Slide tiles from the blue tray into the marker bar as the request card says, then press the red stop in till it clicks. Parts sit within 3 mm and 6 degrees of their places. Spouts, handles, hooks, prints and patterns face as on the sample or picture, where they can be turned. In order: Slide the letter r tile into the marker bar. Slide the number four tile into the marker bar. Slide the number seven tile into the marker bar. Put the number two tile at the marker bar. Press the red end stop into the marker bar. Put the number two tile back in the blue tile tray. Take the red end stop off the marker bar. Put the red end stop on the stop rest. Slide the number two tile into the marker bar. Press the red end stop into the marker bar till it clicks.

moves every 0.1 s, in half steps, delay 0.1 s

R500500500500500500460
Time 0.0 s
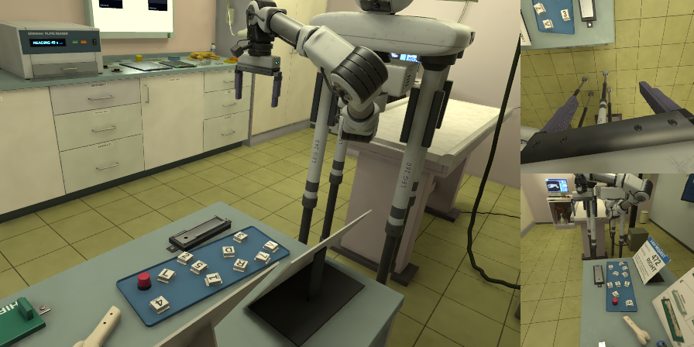C525 R502567510501600500414501551110e553531439

R500506492500494500460
R499514479500484500460
R498530456500470500500
R497546432500458500460
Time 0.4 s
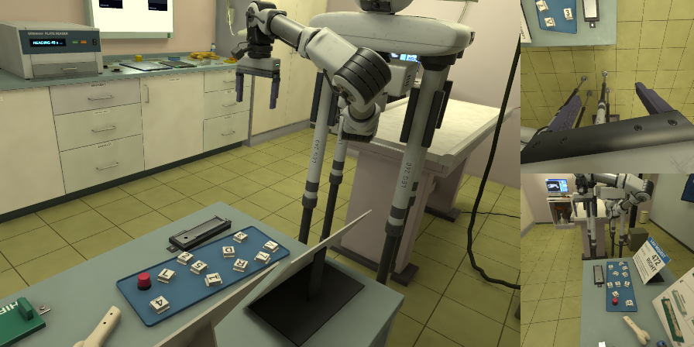C525 R502569506501600500409501542083e556532438

R497560413500452500460
R498566403500450500465
R498568401500448500500
R497568399500448500500
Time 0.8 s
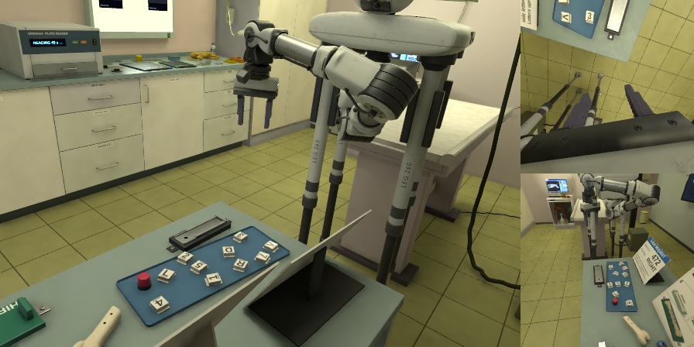C525 R502582488501600500400501509047e570539431

R497568399500450502500
R497570399500450502500
R499568399498448500500
R497568399498448500500
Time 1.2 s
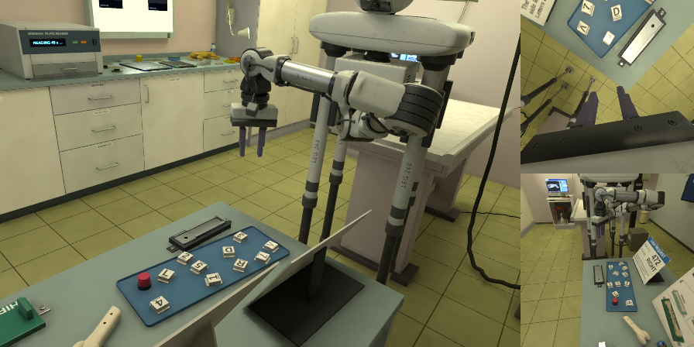C525 R501596468500600501404501474035e582546428

R497568399498450500500
R497570399500450502500
R497568399500448502500
R497568399500448502500
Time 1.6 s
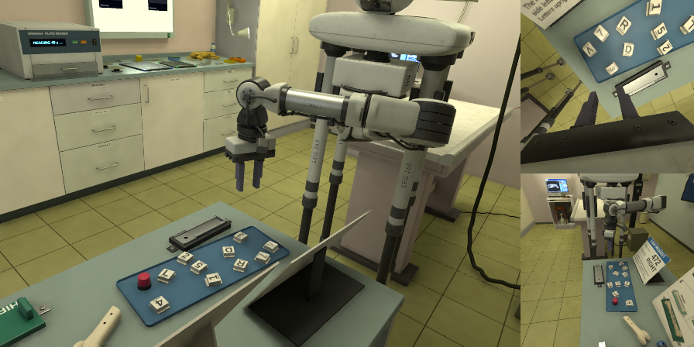C525 R501608450500600501416501446035e588550427

R496566401500450500500
R498566403498450500500
R498560411498450500500
R497550425498448501500
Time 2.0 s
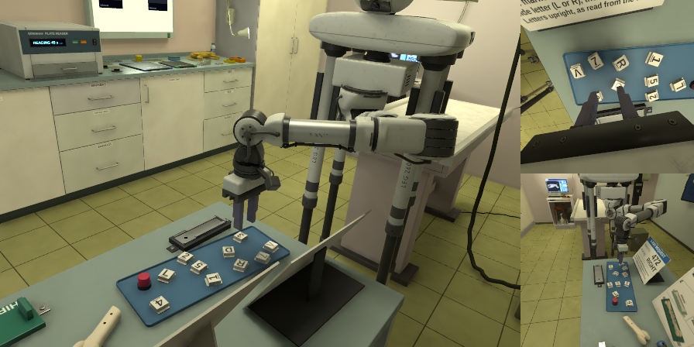C525 R501622431501600500440501420035e591556426

R497538444500454502500
R499526461500466502500
R499514477500480500500
hold
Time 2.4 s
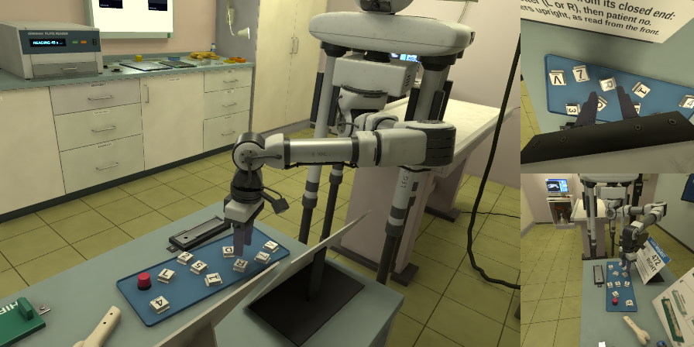C525 R500629420500600500466500406035e590560425

hold
hold
R500500500
R500506500
R501530504500498500500
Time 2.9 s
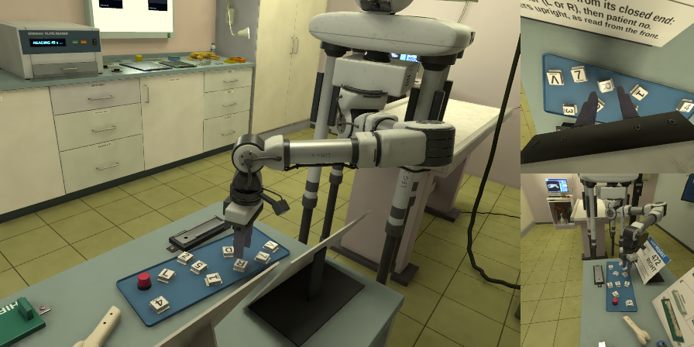C525 R500629420500600500467500406035e590560425

R501552506
R501550504
R500534502
R500518500
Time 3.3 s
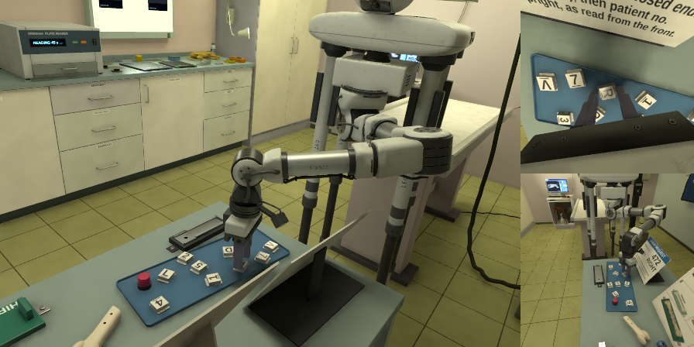C525 R501638420500600500468500405035e590564424

R500510500
hold
R500500500500500500484
hold
R500500500
hold
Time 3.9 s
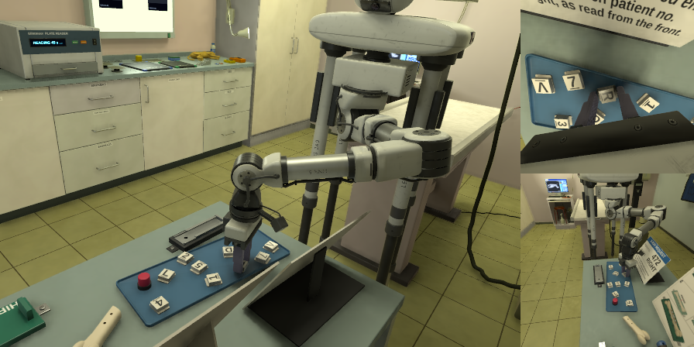C525 R501640420500600500468500405035e590565424

hold
hold
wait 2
R500492500
R500482500500498500500
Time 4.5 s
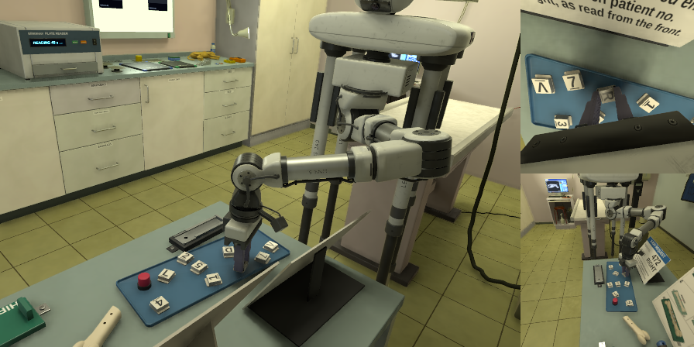C525 R501640420500600500468500405025e590565424

R498468501500488500500
R495460503500476500500
R480452506500462500500
R464448506500450500500
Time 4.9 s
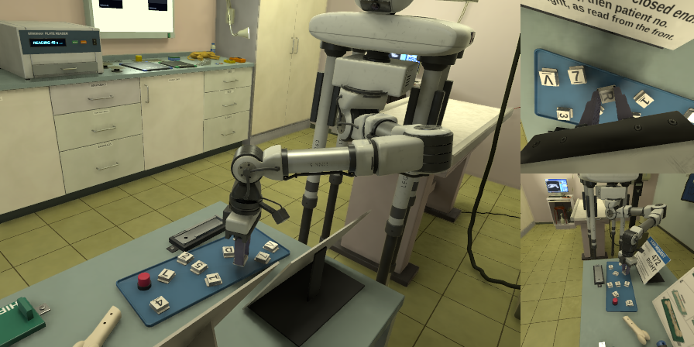C525 R500633421500600500478500402025e589560425

R444458512500444500500
R431472513500442500500
R425488513500442500500
R427496512500442502500
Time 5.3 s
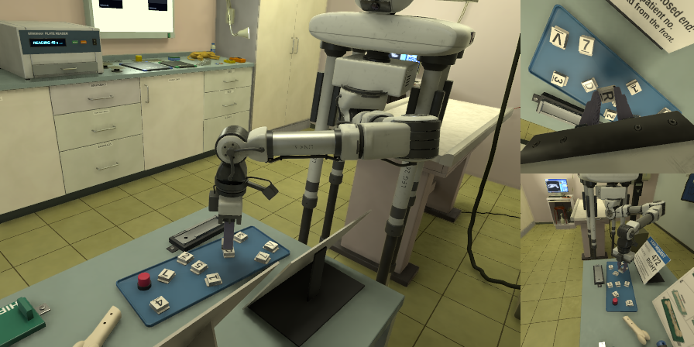C525 R488626423500600500517500401025e576556425

R436500512500442502500
R444502510500442502500
R455502508500442500500
R464504506500444500500
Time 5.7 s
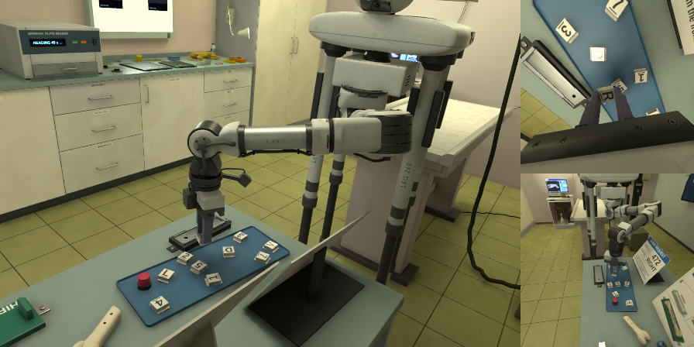C525 R476626425500600500554500416025e565556426

R474504504500454500500
R483506502500466502500
R491504502500482502500
hold
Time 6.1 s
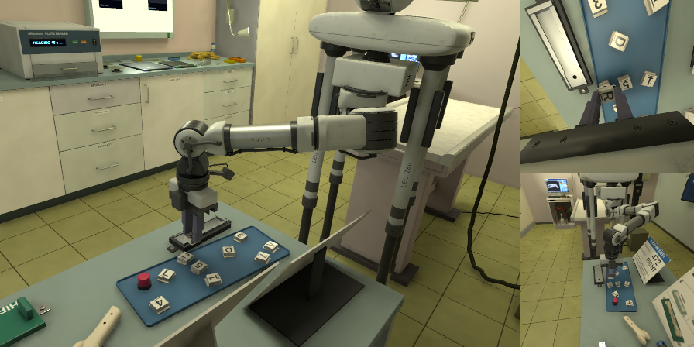C525 R471626426500600500575500434025e561555427

hold
hold
R492502506
R480502514
R466506525
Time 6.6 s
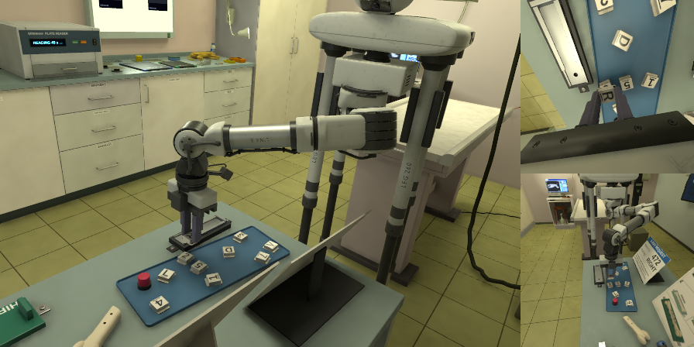C525 R470627426499600500577500436025e559555427

R454512530
R449522535
R454530532
R470532522502500500500
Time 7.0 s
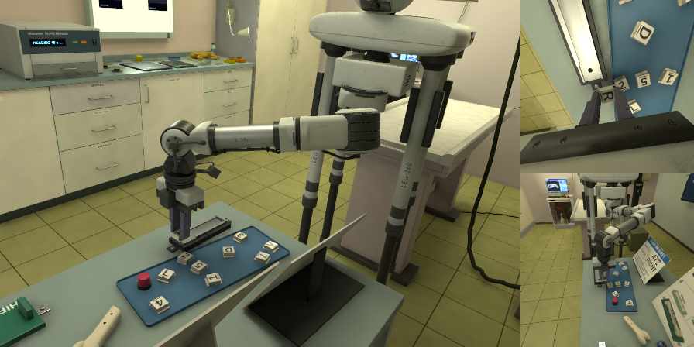C525 R462629431500600499577500436025e552557429

R486528509
R496518501
hold
hold
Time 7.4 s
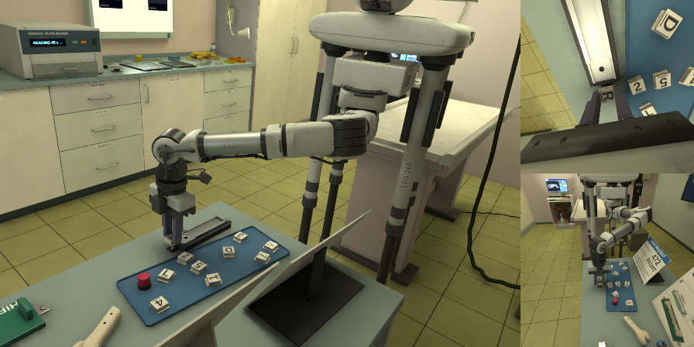C525 R458635434500600500577501436025e548560430

hold
R503504503
R507510506
R510510510
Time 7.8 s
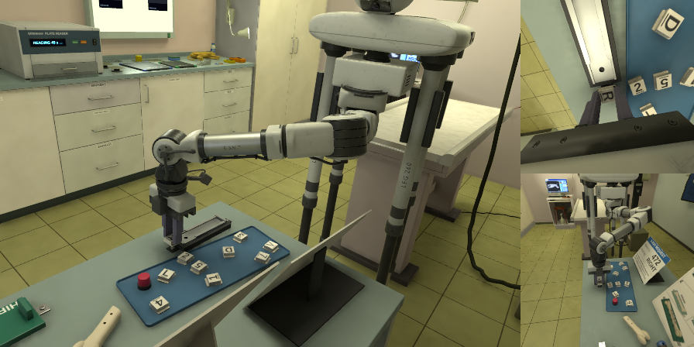C525 R459636435500600500577500436025e548561429

R511504513
R514502518
R517504522
R521506525
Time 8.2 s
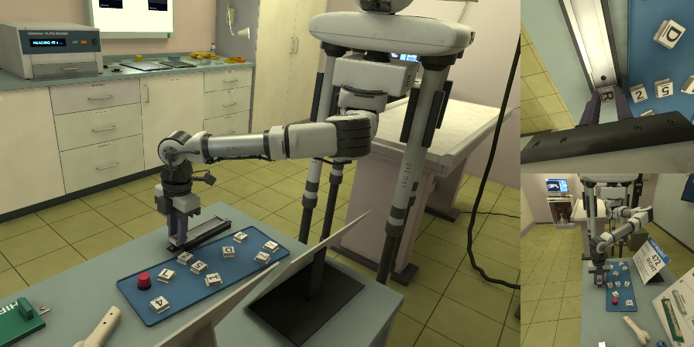C525 R462637438499600500576501436025e550560429

R524504528
R526500531500500498500
R526500531
R531500536
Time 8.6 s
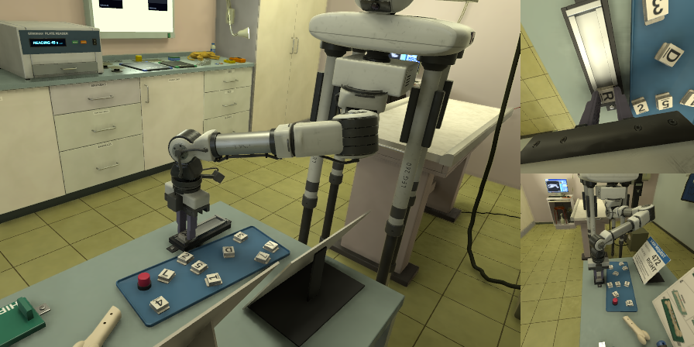C525 R467637444500600500577500436025e554558428

R537500543
R544500551
R543500553
R542500551
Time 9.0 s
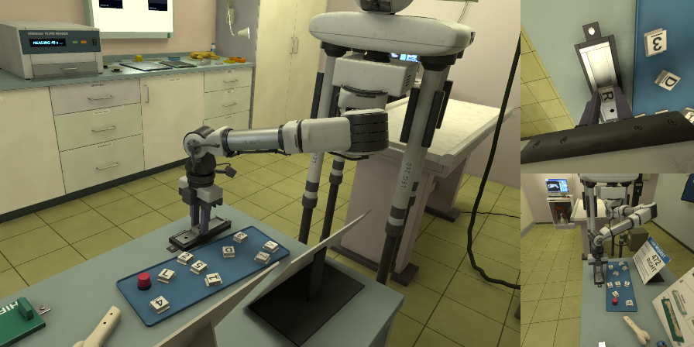C525 R475637454500600500577500436025e558556427

R539502546
R532502538
R526502531
R516502520
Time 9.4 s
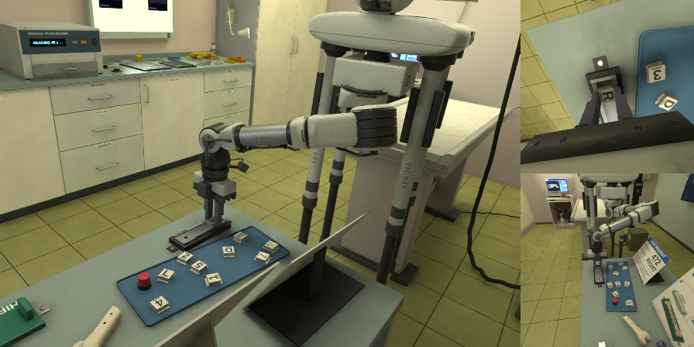C525 R480637461500600500576500436025e561554427

R510500510
hold
hold
hold
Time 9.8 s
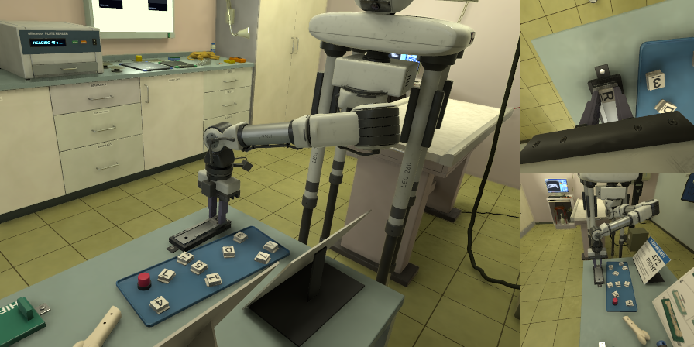C525 R482637463500600500577500436025e562553427

R500500502500500500510
hold
hold
hold
hold
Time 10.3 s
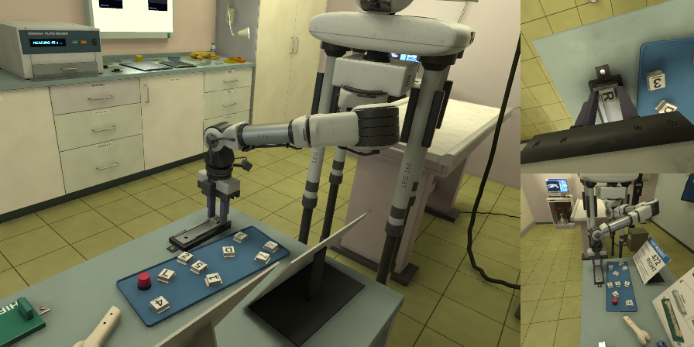C525 R482637463500600500577500436035e562553427

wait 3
R500488498
R499472494
R492460472
R486458445
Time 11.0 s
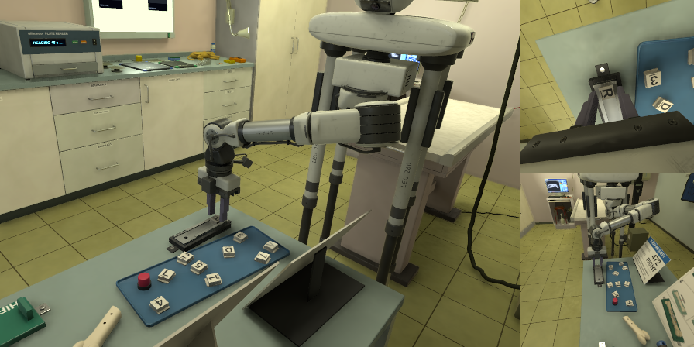C525 R482632461500600500577500436035e563551428

R478466419500502500500
R475476402
R473486395
R473492393498502500500
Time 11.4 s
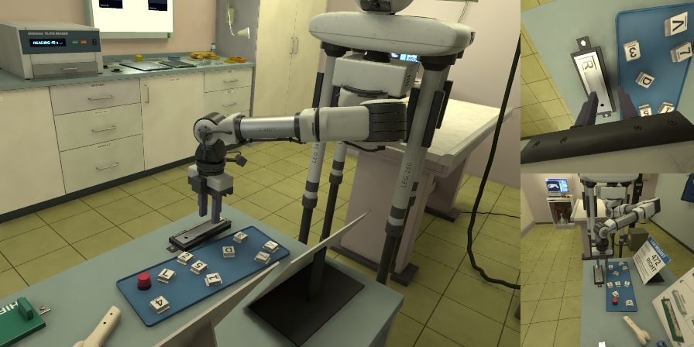C525 R477627443500600501576500435035e565552427

R471496393
R471500393
R471500393500502502500
R471500393
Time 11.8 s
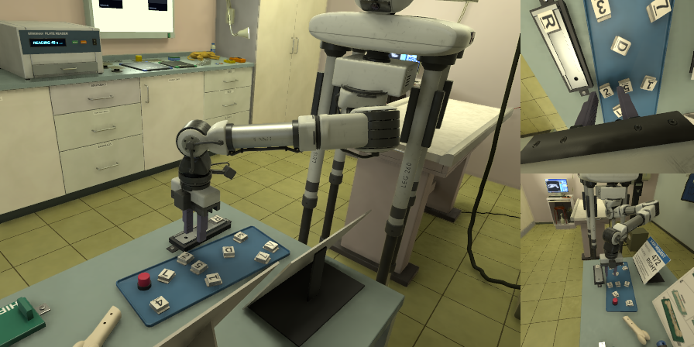C525 R472626424501600500575500434035e562554427

R471502393
R471506395498502500500
R474510400
R475510406
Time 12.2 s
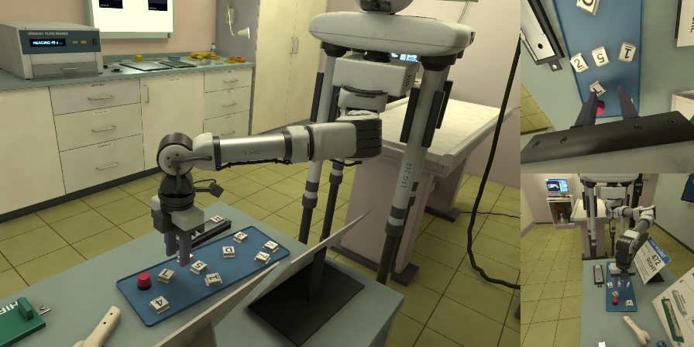C525 R466627401500600500574500433035e552561428

R478514419500502502500
R482518436
R489524460
R494522480
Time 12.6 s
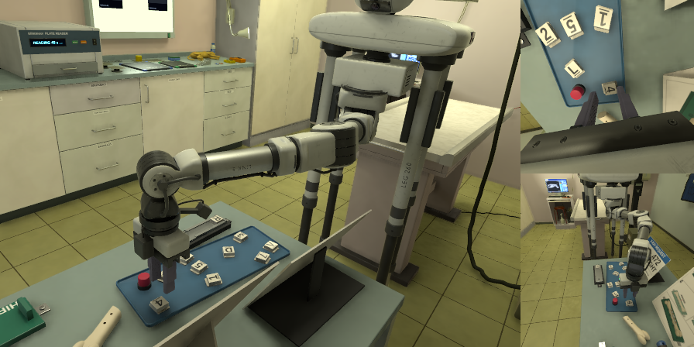C525 R463631387500600501573501432035e542567431

R497516493498500500500
hold
hold
hold
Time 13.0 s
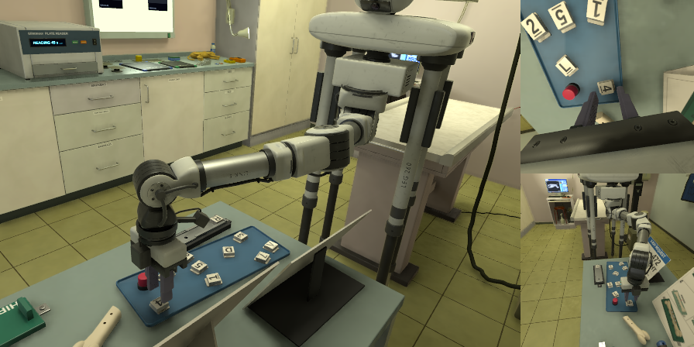C525 R463633386500600500573500432035e541568431

hold
R500512502500502500500
R499526504
R500532502500502500500
R500526500
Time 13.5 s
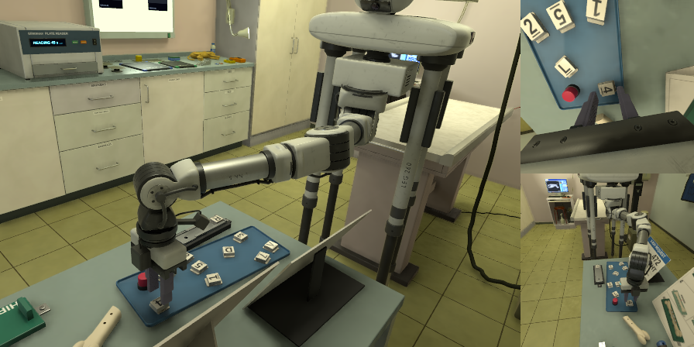C525 R462635387500600500573500431035e541569431

R500518500
R500512500
hold
R500502500
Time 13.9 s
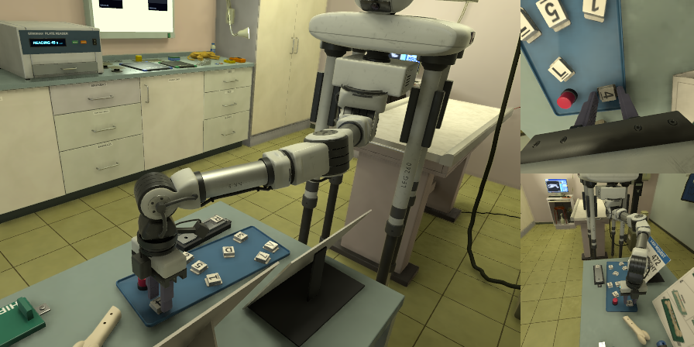C525 R462639387500600500573500431035e541571431

R500500500500500500484
hold
hold
hold
hold
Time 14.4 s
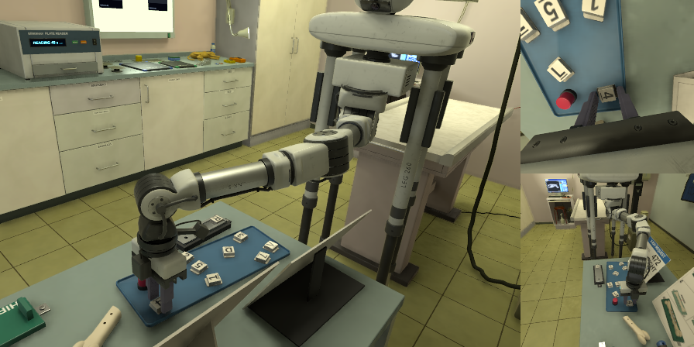C525 R462639387500600500573500431026e541571431

hold
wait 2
R500484500
R499466504
R498446526500498500500
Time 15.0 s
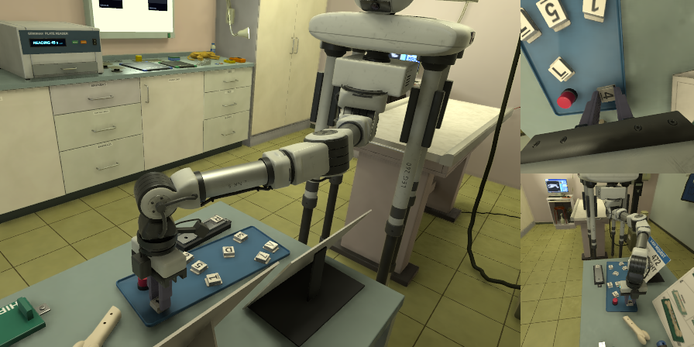C525 R462636387500600500573500431025e541570431

R496442554
R495450585500498500500
R492468607500496500500
R491486617
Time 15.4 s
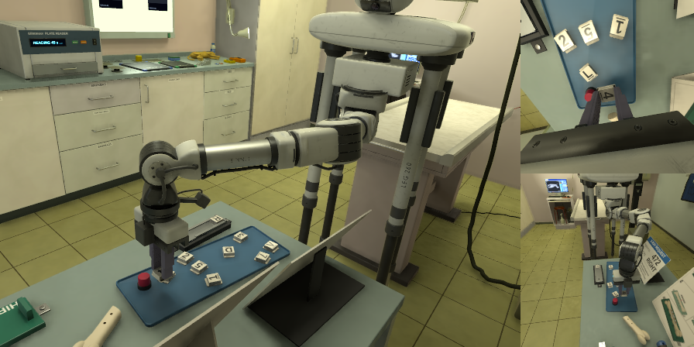C525 R461627402500600499574500433025e547561430

R491496619
R489506617502498499500
R491514611502496500500
R493526593502496500500
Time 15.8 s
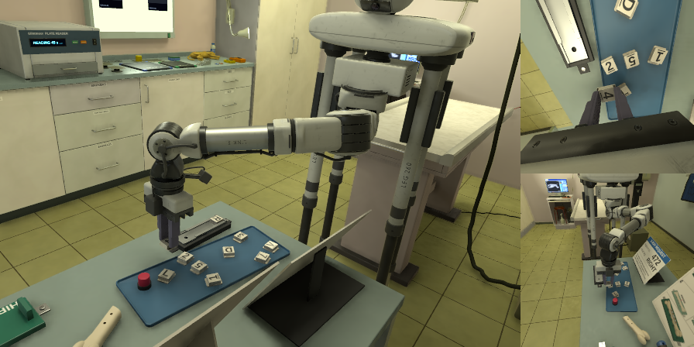C525 R459627422500600499575500434025e549558430

R494534569
R495536538502498499500
R498530518
R499518504500498500500
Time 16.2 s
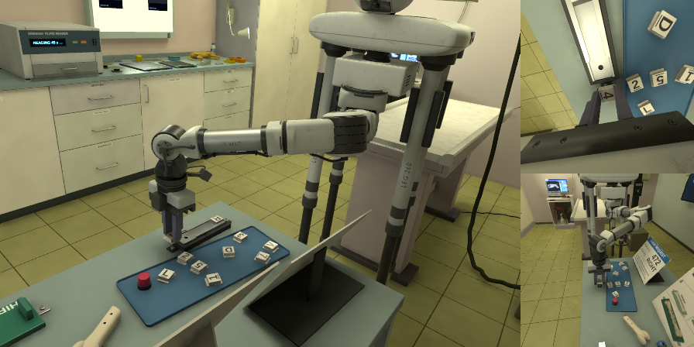C525 R458634434500600500576500435025e547560430

hold
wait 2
R504504501
R507508504
R510508509
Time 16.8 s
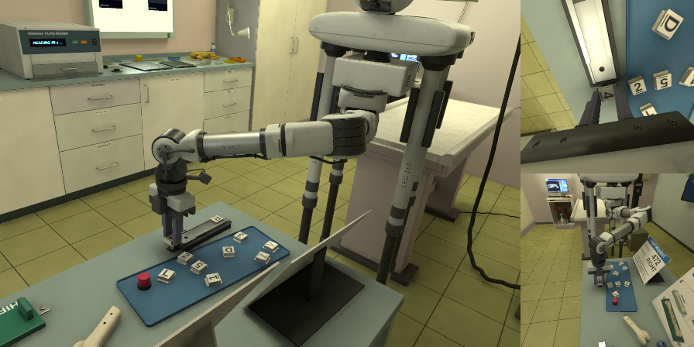C525 R459635435500600500577500436025e548560430

R511504513
R514504518
R517504522
R521504525
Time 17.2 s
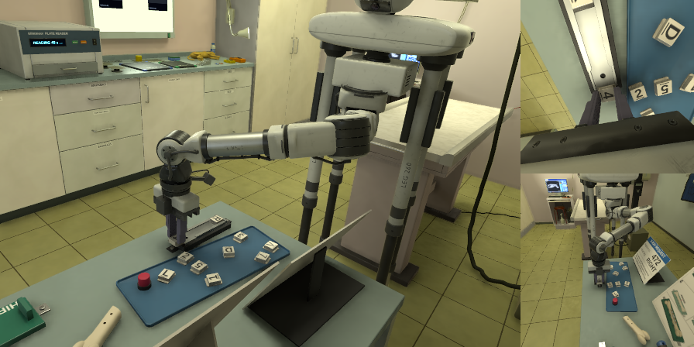C525 R461636438500600500576500436025e550560429

R524502528
R526502531
R527502533
R532502538
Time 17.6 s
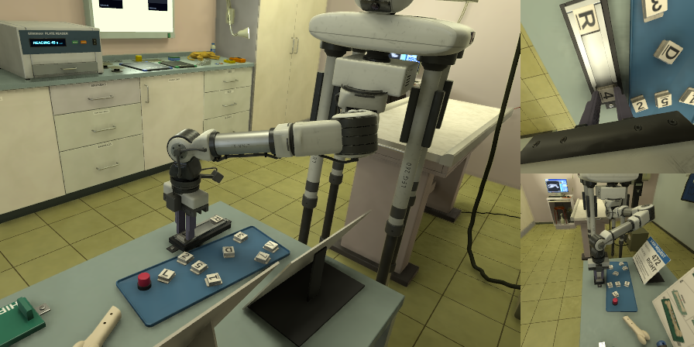C525 R466637443500600500577500436025e554558428

R537502545
R541502546
R539502544
R534502539
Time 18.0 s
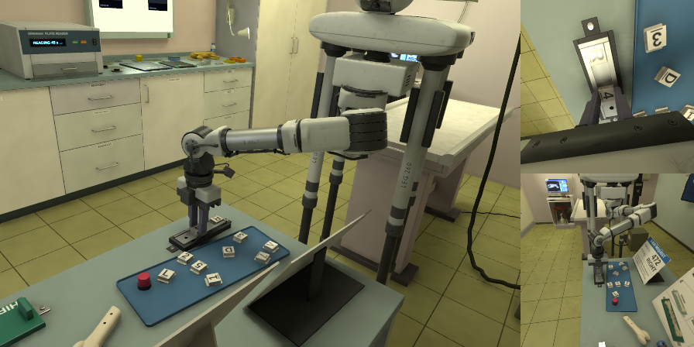C525 R472636451500600500577500436025e557556428

R526502531
R516500520
R508500510
R503500505
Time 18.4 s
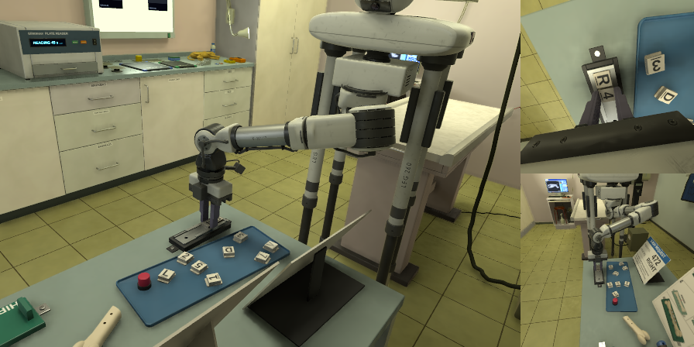C525 R478636457500600500577500436025e560554427

hold
hold
R502500500500500500510
hold
hold
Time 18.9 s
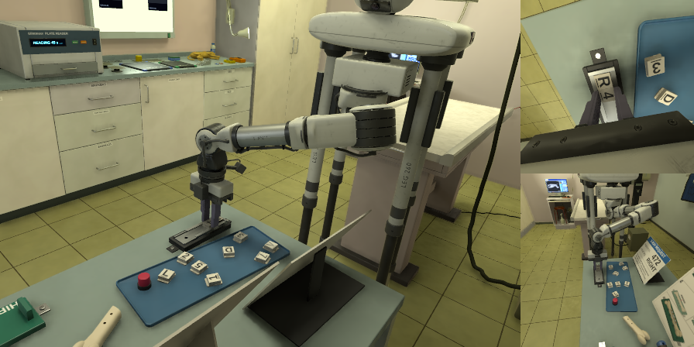C525 R478636457499600500577500436028e561554427

hold
hold
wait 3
R500486500500498500500
R502472499500496500500
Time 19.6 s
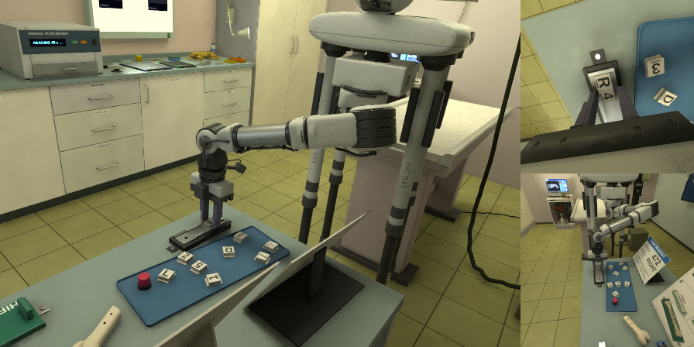C525 R478636458500600500577500436035e561554427

R520458484500492500500
R541456464500488500500
R564462445500486500500
R579476434500488500500e597490496
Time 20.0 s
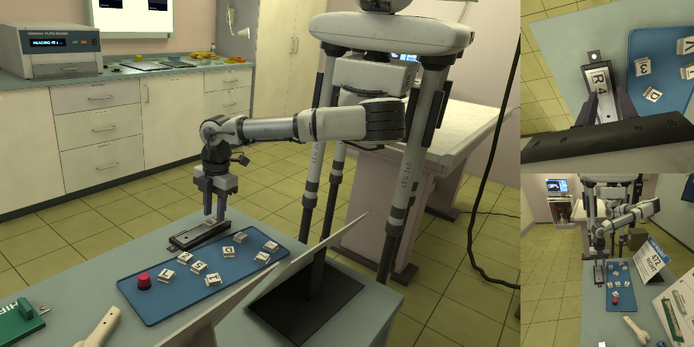C525 R482629454500600500580500440035e566550428

R586490430500488498500
R585500427500488498500
R582504431500488500500
R576510436500488500500
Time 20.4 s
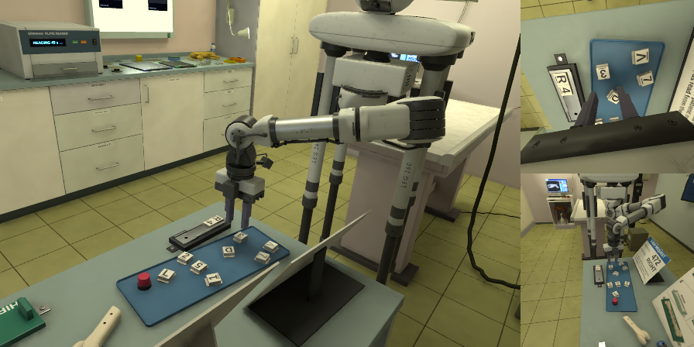C525 R498626441500600500585500447035e586548428

R566516445500488500500
R549522458500488498500
R531526474500490500500
R513524489500492500500
